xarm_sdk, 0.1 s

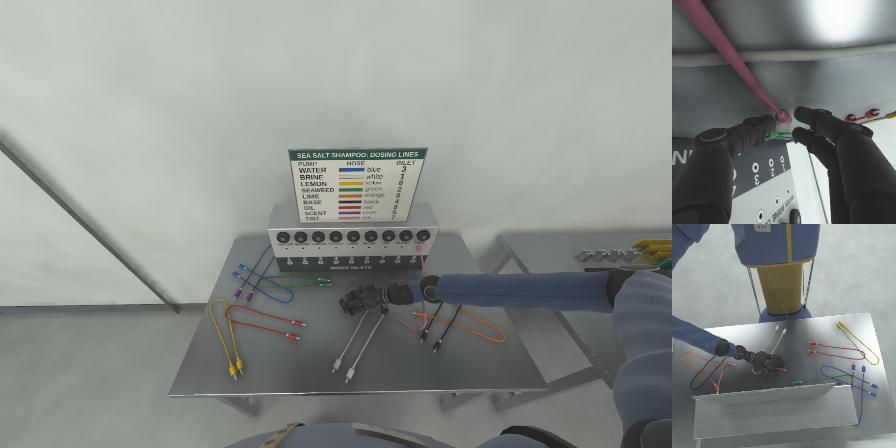R 606 -59 875, 26 74 -63, -83 50 24, 22, tips 0 -22 176, 15 22 178, -15 22 178. Base. Camera 138 -9 1749, 73 -1 -68, -1 -100 0
arm.set_servo_cartesian([605.8, -59.0, 874.8, 158.7, 47.7, -136.9])
arm.set_gripper_position(121)
arm.move_thumb(0.0, -21.9, 176.0)
arm.move_index(15.2, 22.2, 177.8)
arm.move_middle(-15.2, 22.3, 178.4)
base.move(0.0, 0.0, 0.0)

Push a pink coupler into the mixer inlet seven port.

arm.set_servo_cartesian([604.6, -59.2, 871.9, 158.5, 47.3, -137.1])
arm.set_gripper_position(72)
arm.move_thumb(0.0, -18.0, 177.0)
arm.move_index(15.2, 18.1, 178.8)
arm.move_middle(-15.2, 16.3, 178.4)
